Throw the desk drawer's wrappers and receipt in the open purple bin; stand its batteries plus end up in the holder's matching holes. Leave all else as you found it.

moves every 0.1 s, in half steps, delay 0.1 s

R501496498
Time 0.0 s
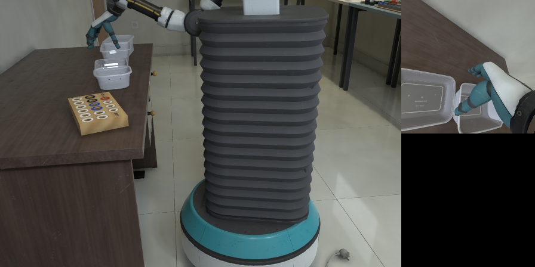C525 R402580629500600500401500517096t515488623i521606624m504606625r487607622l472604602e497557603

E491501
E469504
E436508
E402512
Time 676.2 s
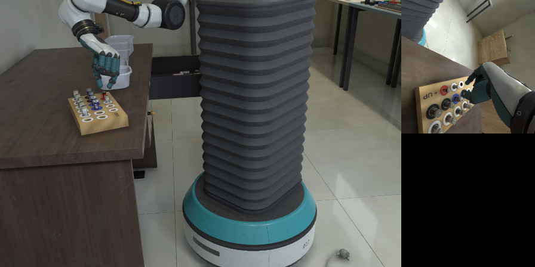C525 R429582510488594468594500466006t515532624i516562625m506543573r490540564l478539559e472544579

Rm500500501r500500502
R503492501t500493500i500507500
R502470499t500481500i500519500r500501501
R504450505499500498500t500480500i499520500
R519454537503510488500
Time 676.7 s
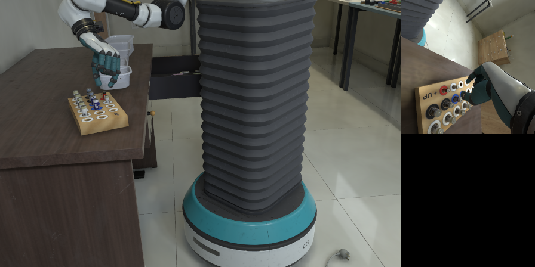C525 R429577510488594468594500466030t515516624i515579625m506543574r490540566l479539559e471544579

R540478579509522476500
R556506611518530472500
R564522618524532476500
R569536618532534483500
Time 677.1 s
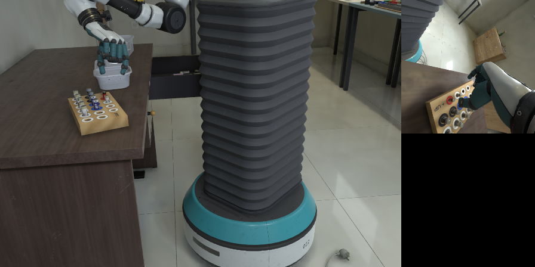C525 R438577529498598479586491450038t515510624i515583625m506543574r490540566l479539559e474553597

R569542618537534490500
R563546621541534499500
R550548622542532505500
R540548627541528514500
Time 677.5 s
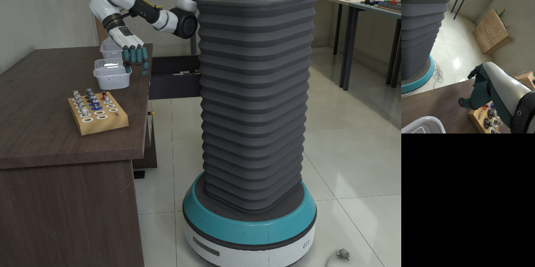C525 R450586553498600505572504430038t515510624i515583625m506543574r490540566l479539559e486559616

R528548630541522519500
R523544634541514523500
R517540635540508526500
R516536638540498526500
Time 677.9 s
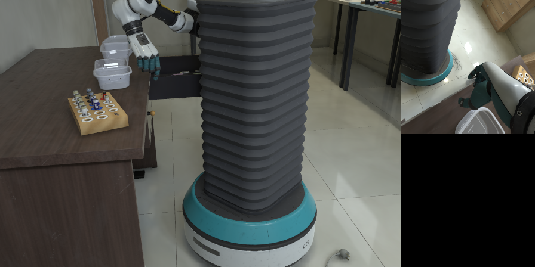C525 R454595580486594531560533427038t515510624i515583625m506543574r490540566l479539559e499559632

R515532640541490523500
R517526639543480518500
R517522639545470513500
R517520641546460505500
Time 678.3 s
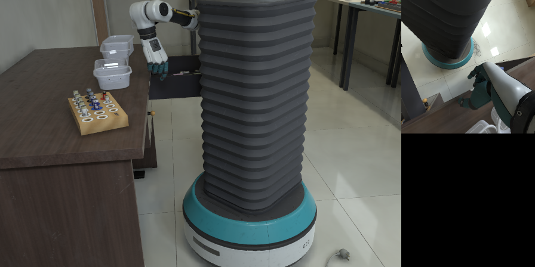C525 R456600605472582551560556443038t515510624i515583625m506543574r490540566l479539559e510555646

R519518640548454498500
R518516639548446489500
R519516634548442480500
R515518631549436473500
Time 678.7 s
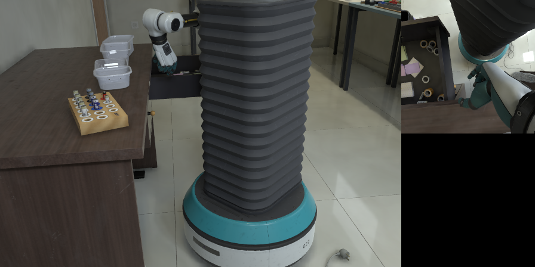C525 R459603633456565562573566484038t515510624i515583625m506543574r490540566l479539559e518549657

R513520626547432468500
R507526622545428464500
R501532618544428461500
R490540614541424460500
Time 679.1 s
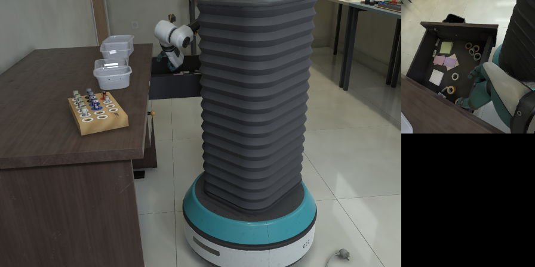C525 R461608661439557556580542543038t515510624i515583625m506543574r490540566l479539559e524542665

R480548608536422462500
R470558599529418467500
R462564592524416470500
R456564579518418472500
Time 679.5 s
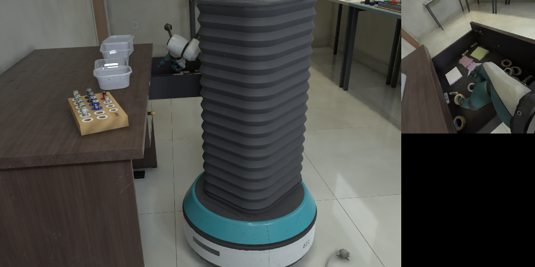C525 R456617678430561536556516581038t515510624i515583625m506543574r490540566l479539559e525536672

R453560567513422475500
R458552552508432474500
R465544540507444477500
R477530526504460480500
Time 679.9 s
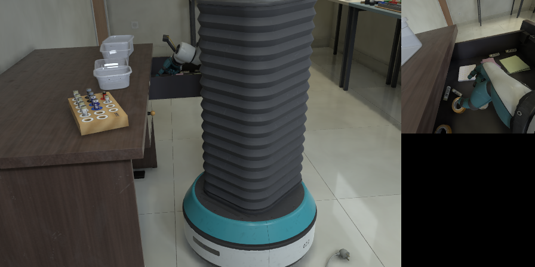C525 R447630690431572504508502600038t515510624i515583625m506543574r490540566l479539559e520532677

R483520516502472486500
R493508508501484493500
hold
R499498498
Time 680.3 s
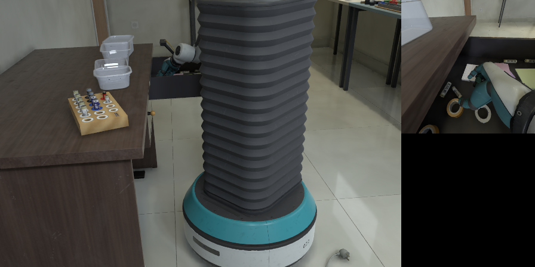C525 R445633692436576496495500600038t515510624i515583625m506543574r490540566l479539559e518531678

R499496498
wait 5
R498496496
hold
hold
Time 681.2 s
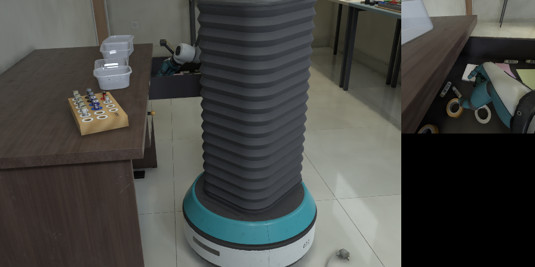C525 R444633692436576496495500600038t515510624i515583625m506543574r490540566l479539559e518532678

hold
R478498490
R457500482502500499500
R444502479
R448506482
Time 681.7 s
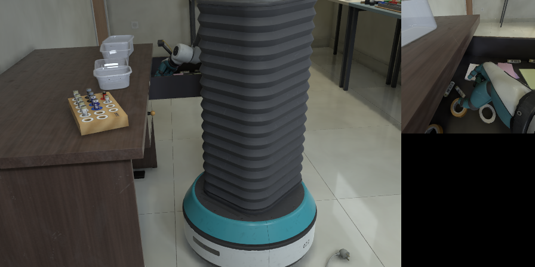C525 R439633690436576497495500600038t515510624i515583625m506543574r490540566l479539559e514534676

R454510486
R459514488
R470516492
R475518494t495500500
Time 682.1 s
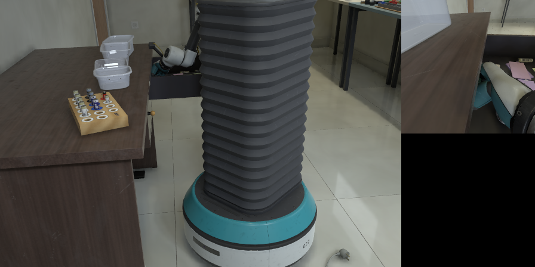C525 R430635688435576496495500600039t521509624i515583625m506543574r490540566l479539559e509538673

R482518495t492501500
R485518496t489501500
R492516497t487500501
Rt485501500
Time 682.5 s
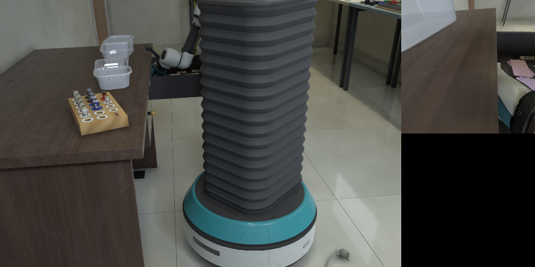C525 R428638687435576496494501600039t516510624i515583625m506543574r490540566l479539559e507540670

Rt495501500
hold
hold
Ri500500501
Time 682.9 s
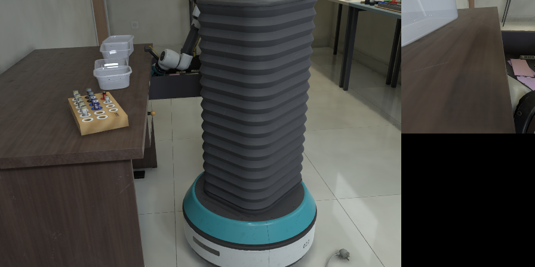C525 R427638687436576496494500600038t516510624i515583625m506543574r490540566l479539559e507540670

hold
Rt498499500i500495500
Rt499499500i499496500
hold
Ri499495500
